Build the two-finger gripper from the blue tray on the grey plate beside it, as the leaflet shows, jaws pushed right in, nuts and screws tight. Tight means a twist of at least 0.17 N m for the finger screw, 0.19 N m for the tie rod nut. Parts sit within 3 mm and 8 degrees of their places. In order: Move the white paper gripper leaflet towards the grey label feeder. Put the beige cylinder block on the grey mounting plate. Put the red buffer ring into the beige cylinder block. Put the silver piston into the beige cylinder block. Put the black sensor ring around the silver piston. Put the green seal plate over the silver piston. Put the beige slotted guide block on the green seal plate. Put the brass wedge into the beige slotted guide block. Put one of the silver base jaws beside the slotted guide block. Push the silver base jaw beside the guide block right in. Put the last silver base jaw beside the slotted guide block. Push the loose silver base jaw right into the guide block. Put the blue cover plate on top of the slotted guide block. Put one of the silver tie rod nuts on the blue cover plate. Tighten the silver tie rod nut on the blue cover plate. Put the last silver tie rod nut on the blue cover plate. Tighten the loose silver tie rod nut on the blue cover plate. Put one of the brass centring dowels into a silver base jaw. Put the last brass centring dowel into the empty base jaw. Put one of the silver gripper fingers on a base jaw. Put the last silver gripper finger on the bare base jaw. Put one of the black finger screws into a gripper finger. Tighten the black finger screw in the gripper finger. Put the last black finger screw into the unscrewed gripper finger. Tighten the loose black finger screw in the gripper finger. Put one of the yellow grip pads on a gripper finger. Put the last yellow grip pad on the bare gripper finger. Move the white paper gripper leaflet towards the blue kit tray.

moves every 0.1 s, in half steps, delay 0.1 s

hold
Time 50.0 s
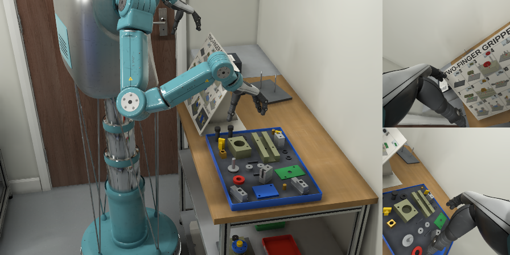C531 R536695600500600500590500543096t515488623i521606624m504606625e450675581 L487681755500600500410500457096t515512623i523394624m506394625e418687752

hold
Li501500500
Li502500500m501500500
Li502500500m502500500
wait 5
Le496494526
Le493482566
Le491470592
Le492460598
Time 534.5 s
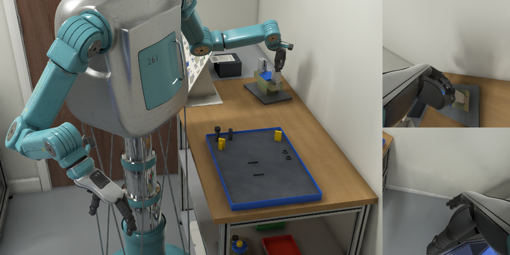C531 R445695476500600500586500449096t515488623i521606624m504606625e382675536 L584717736499600500439500421014t517467623i524439624m507438624e495672712

L500500502498616500500
L500498502498606498500t502470486m500515493
L500498502498594498500t501472488i497515495m501514494
L502500502498588500500t500475489i497514495m501513494
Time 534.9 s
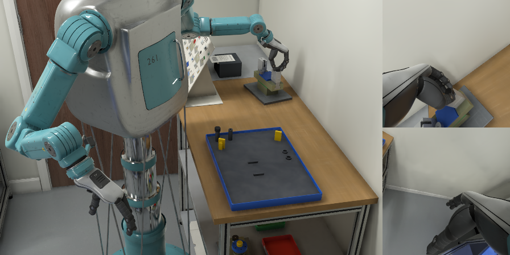C531 R445695476500600500586500449096t515488623i521606624m504606625e382675536 L584717736499600500401499488013t517466623i524439625m505438624e490660725

L502500502498590500500t500476490i498513495m500512494
L502500502500590500500t499479492i498512496m500511495
L502500502500582500500t499480492i498511496
L502500500500568500500t499480493i498510497m500510496
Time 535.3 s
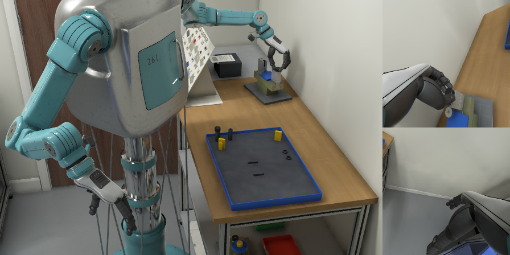C531 R445695476500600500586500449096t515488623i521606624m504606625e382675536 L584717736500600500410500544014t517467623i524439625m505438624e498655727

L502500500500560500500
L502500500500558500500t499479492i498510496
L500498500500544502500
L500498500
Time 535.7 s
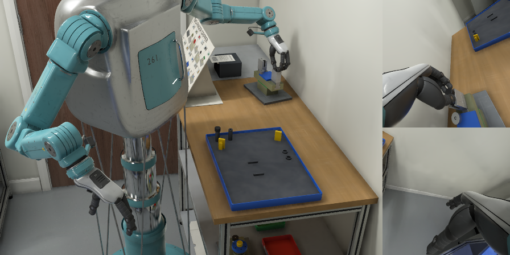C531 R445695476500600500586500449096t515488623i521606624m504606625e382675536 L584717736501600500439501579014t516467623i524439625m506438624e514650723

hold
Lt500477491i498511496m500512495
Li498512496
Lt500476490
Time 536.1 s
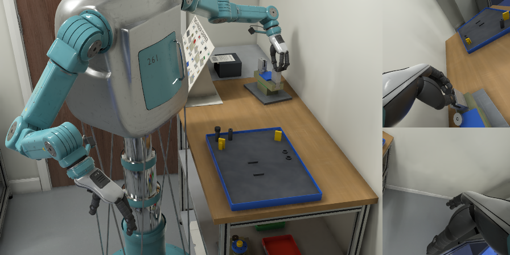C531 R445695476500600500586500449096t515488623i521606624m504606625e382675536 L584717736500600500446500584014t516467623i524439624m506438625e519649721

L500498500500502500500
L500498500
Lt500478491i497511496
hold
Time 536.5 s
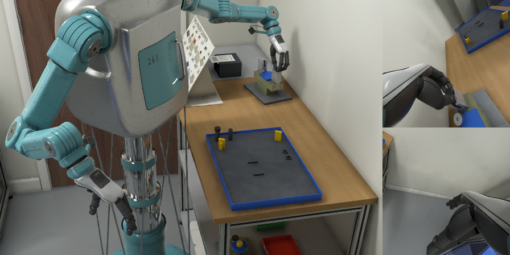C531 R445695476500600500586500449096t515488623i521606624m504606625e382675536 L584717736500600500447500585014t516467623i524439625m506438625e520648721

hold
L500498500500486500500t499485495i499508498m500508497
L500498500500468500500t500495499i500502499m500502499
L498500500500444500500t500501500i500499500m500499500
L498500500502424500500t501501500m500499500
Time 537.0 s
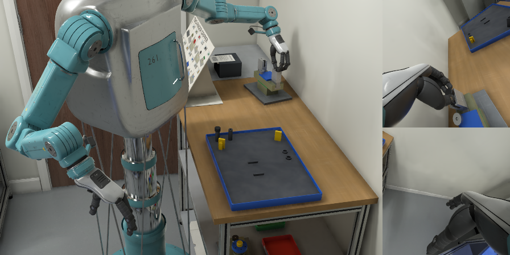C531 R445695476500600500586500449096t515488623i521606624m504606625e382675536 L584717736499600500438500579015t515468624i524439625m506437625e514650723

L498498502502414500500t501501500i500498500m500499500
L498500500500410498500t501502500i500498500m500498500e418516513
L500500498498408498500i500498500e437540488
L500500498498408498500e457554471
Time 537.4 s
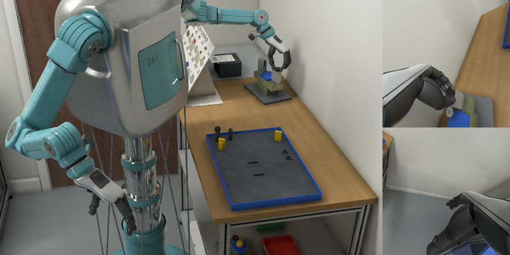C531 R445695476500600500586500449096t515488623i521606624m504606625e382675536 L584717736499600501405498531020t516470624i524435625m506435625e495654728

L500500498500408500500
L502500498500404500500t500501500
L502500498500394500500
L502500500502386500500t500501500
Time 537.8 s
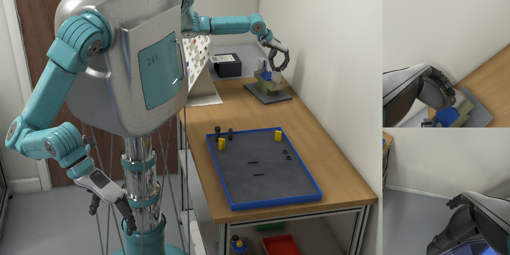C531 R445695476500600500586500449096t515488623i521606624m504606625e382675536 L584716736499600499410499456022t516471624i524434625m506433625e491668718

L502500498502384500500t499502500
L502500498502384500500i500499500
L502502498502384502500m501499500
L500502498502406502500
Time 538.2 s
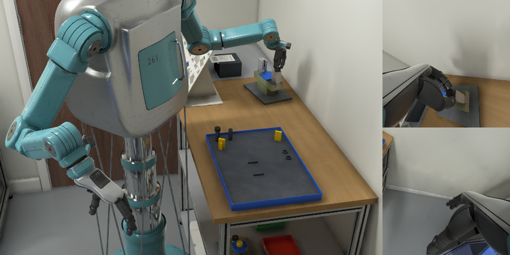C531 R445695476500600500586500449096t515488623i521606624m504606625e382675536 L584716736501600499473500404024t515473624i524434625m506433625e507675702

L499500496502450502500t500501501
L498500498500484502500
hold
L500500500500500502500
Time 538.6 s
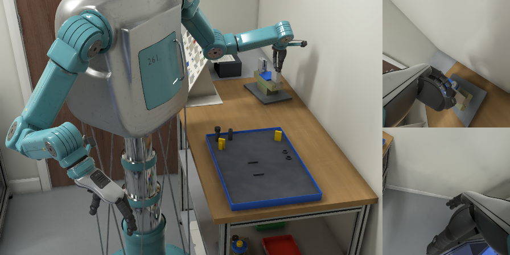C531 R445695476500600500586500449096t515488623i521606624m504606625e382675536 L584716736501600500506500400026t515474625i524433625m507433625e513675699

hold
Lt500497500i500501500m500502500
L500500500500504500500t500494500i500504500m500505500
L500502500500508500500t500494500
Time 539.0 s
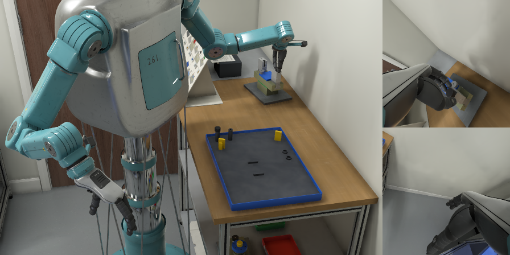C531 R445695476500600500586500449096t515488623i521606624m504606625e382675536 L584716736500600500505500400024t515473625i524434625m507434625e513675699

L500502500500516500500i500504500m500505500
L500502500500528500500t500495498i499501499m500502499
L500502500500558500500t502483494i498507498m499507497
L498502500500590500500t503473489i498512496m499512494
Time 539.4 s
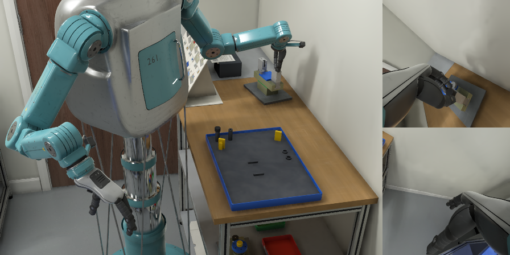C531 R445695476500600500586500449096t515488623i521606624m504606625e382675536 L585716736500600500488500401017t515469624i524437625m507437625e507676702

L498500502500608500500t503471487i498514495m499514493e413480569
L498500502498612500500t502471487i498514495m499514493
L500500502498612500500
L500500502498612500500
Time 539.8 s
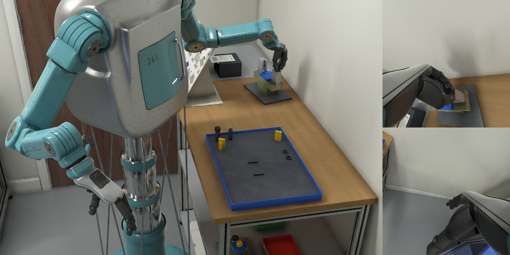C531 R445695476500600500586500449096t515488623i521606624m504606625e382675536 L584717736499600500422499437014t516466624i524437625m505438624e491669716

L500500502498604500500t502473488m500513494
L500500502498594500500t501475490i498512496
L502500502498590500500t501476490m501512495
L502502502500588500500t501477491i498511496m501511495
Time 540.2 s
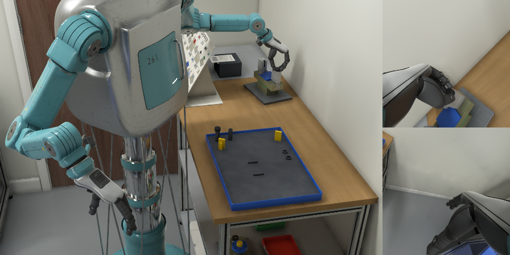C531 R445695476500600500586500449096t515488623i521606624m504606625e382675536 L584717736499600500400499505014t516466624i524437625m505438624e492657727

L502502500500588500500t500478491
L502502500498586500500t500479492i498510497m500510496
L502502500498584500500
L502500498500574500500
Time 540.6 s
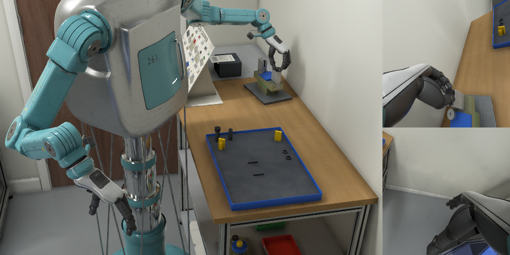C531 R445695476500600500586500449096t515488623i521606624m504606625e382675536 L584717736500600500418500557014t515467624i524438625m506438624e503653726

L502500500500546500500
L500500500
hold
hold
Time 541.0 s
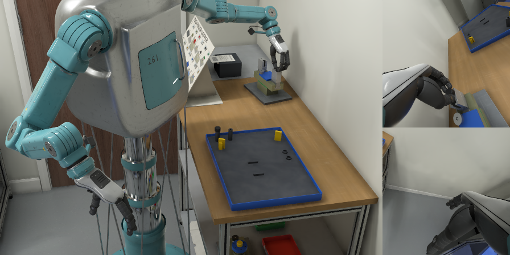C531 R445695476500600500586500449096t515488623i521606624m504606625e382675536 L584717737500600499443501582014t515467624i523437625m506437625e517649722

hold
hold
hold
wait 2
L500502498502486500500t500485495i499507498m500508497
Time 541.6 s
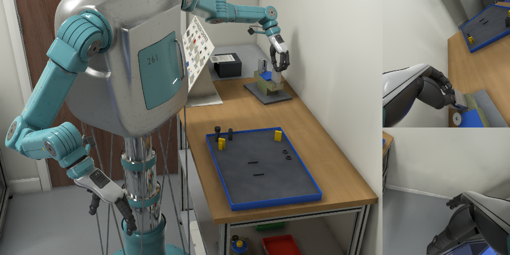C531 R445695476500600500586500449096t515488623i521606624m504606625e382675536 L584717736500600500442500582014t515467624i523438625m506437625e517649722

L500502498502468500500t500495499i500502499m500502499
L498504500500440502500t500501500i500499500m500499500
L500502502500414500500t501501500i500498500m500499500e402516530
L498502502500404500500t501501499i500497500m500498500
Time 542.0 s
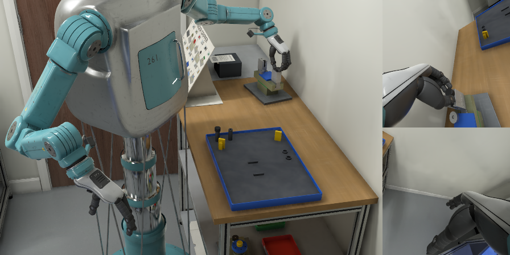C531 R445695476500600500586500449096t515488623i521606624m504606625e382675536 L584717736499600500420499560018t514469624i524437625m506436625e507652725

L498500498498408498500t501502500i500498500m500498500e425530500
L500500498500410498500i499498500m500498500e446554475
L502500498500408498500m500498500
L502498500500406498500t500501500i500501500m500499500e486556458
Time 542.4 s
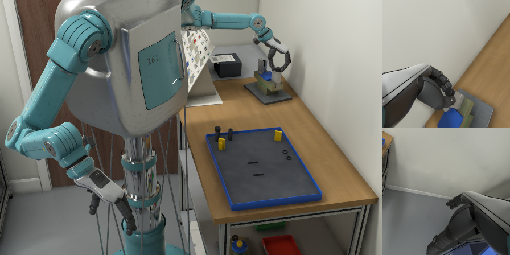C531 R445696476500600500586500449096t515488623i521606624m504606625e382676536 L584717736499600500401499489023t515471624i523433625m506433625e490661724

L500498500502400498500t500502500i500501500m500501500
L500500498502392500500m500501500
L502502498502386500500t500502500i500499500
L502500498502384500500
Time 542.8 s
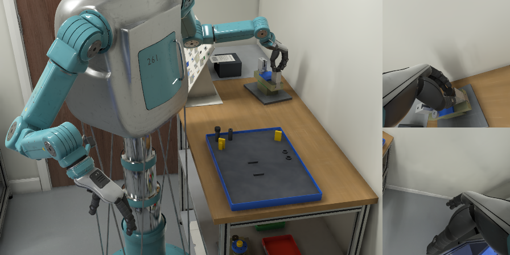C531 R445695476500600500586500449096t515488623i521606624m504606625e382675536 L584717736500600499436499423024t515473624i523434625m506433625e495673711

L502500498502382500500
L502500500502382502500m500499500
L500500498502414502500
L500500498502460502500
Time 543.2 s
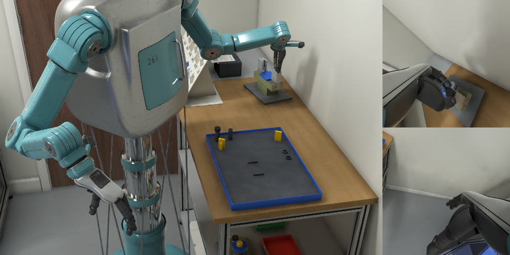C531 R445695476500600500586500449096t515488623i521606624m504606625e382675536 L585717736501600500509500400025t515473624i523433625m506433625e514675698

L498500500
hold
hold
L500502500500502502500t500498500i500502500m500503500
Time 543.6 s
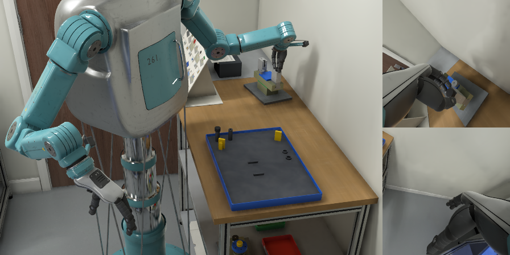C531 R445695476500600500586500449096t515488623i521606624m504606625e382675536 L584717736500600500513500401026t515473624i523433625m506433625e516675697

L500500502500506500500t500496500i500503500m500504500
L500500502500516500500i500503500m500504500e481500515
L498500500500532500500t500497500i500504500m500504500
L500500500500566500500t500502500
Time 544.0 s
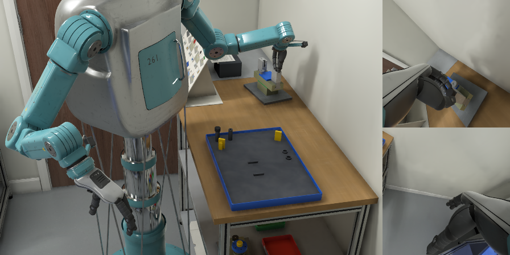C531 R445695476500600500586500449096t515488623i521606624m504606625e382675536 L584717736500600500501500400019t515471624i523436625m506437625e512675699

L498502502498596500500t500494499m500502499
L498500502498612500500t502479493i499508497m500508496
L498500500498614500500t504467486i498515494m499514493e418468574
L500500500498614500500t503467484i497517493m499514493
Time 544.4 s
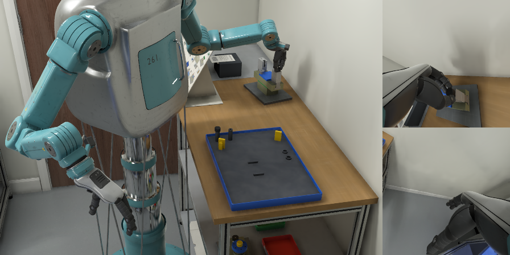C531 R445695476500600500586500449096t515488623i521606624m504606625e382675536 L584717736499600500432499427014t516467623i524437625m506439624e495673712

L500498500498614500500t503467485i497519493m499516493
L500498500498604500500
L500500502498594500500t503469486m500515493
L500500502498590500500t502474489i498516494m501512494
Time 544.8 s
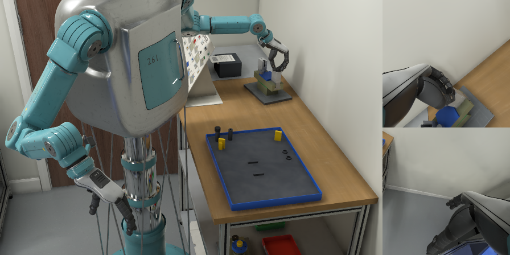C531 R445695476500600500586500449096t515488623i521606624m504606625e382675536 L584717736499600501400499494013t516467624i524437625m505440624e490660725

L500500502498588500500t501478492i498512496m501510496
L500500502498588500500t500482494i498510497m500508497
L500500500498586500500t499485494i498509497m500506497
L500502500500584500500t499486496i498508498m500505498
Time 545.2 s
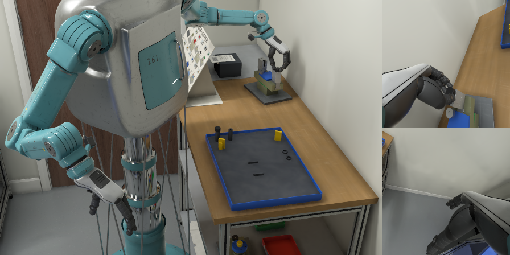C531 R445695476500600500586500449096t515488623i521606624m504606625e382675536 L584717736500600500416500555014t516467624i524437625m506440625e502654726

L500500500500578500500t499487496i498509497
L500498502500550500500t500482494i498512496m500508497
Lt501481493
hold
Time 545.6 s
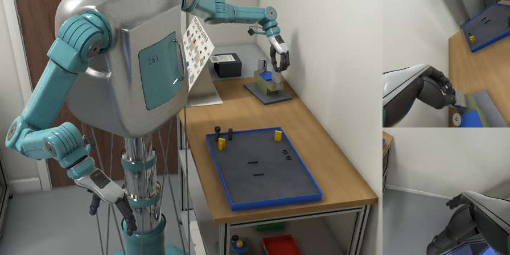C531 R445695476500600500586500449096t515488623i521606624m504606625e382675536 L584717736500600500442501581014t516467624i524437625m506439625e516650722

hold
L500500502502486502500t501486495i498509497m500507497e479498512
L500500500502468502500t500495499i499503499m500502499
L498500500500442500500t500501500i500499500m500499500
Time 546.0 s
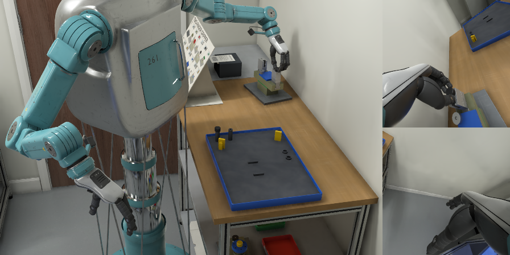C531 R445695476500600500586500449096t515488623i521606624m504606625e382675536 L584717737499600501434499575015t515468624i524437625m506439625e512650725

L496500499500418500500i500498500
L496500499500408500500t501501500i500498500m500498500
L498500498498408498500t501502500i500498500m500498500e425532500
L500498498501410496500t501503500i500497500m500498500e443550481
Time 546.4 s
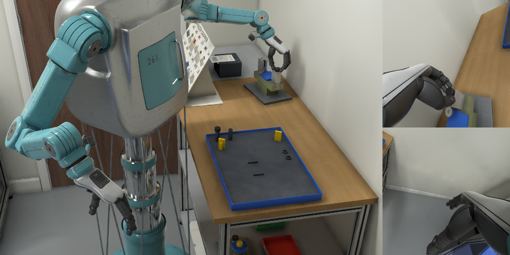C531 R445695476500600500586500449096t515488623i521606624m504606625e382675536 L584717736498600500403498523020t515470624i524434625m506436625e494654728

L502498500501410496500i500499500
L502498500500412498500t500501500
L500500498500408500500t500501500m500499500e503558452
L502500498502396500500m500498500
